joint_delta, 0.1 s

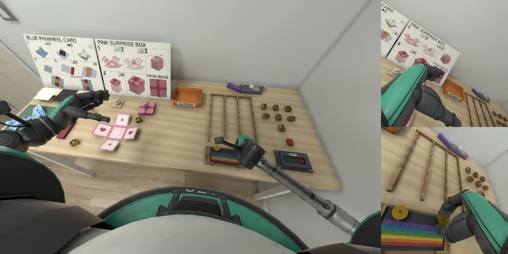R joints 3 43 -46 123 -6 -80 78, 351 -169 48, 0 1 -100, 94 -34 0, 18, tips 16 31 124, 24 63 125, 7 65 125, -10 43 56, -22 42 51. L joints -32 14 43 130 91 -57 21, 349 321 285, 43 -84 -34, -90 -44 -4, 96, tips 15 12 123, 21 -106 124, 4 -106 125, -13 -107 122, -28 -104 102. Torso joints 373. Base. Camera 80 8 618, 55 7 -84, 12 -99 0

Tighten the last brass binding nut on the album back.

R510362517438413306644485t501515496i498492497m500491497r500500500l500500500 L500500500501499500501500 B500500500
